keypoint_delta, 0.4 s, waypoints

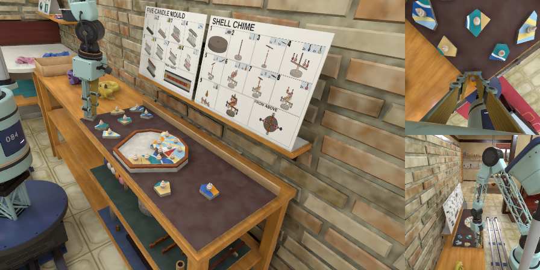R -468 476 1037, -15 99 2, -18 0 -98, 28. Base. Camera 522, 3 48 88, 100 -7 0

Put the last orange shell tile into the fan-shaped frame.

R499500500497501472507501527 B500500500
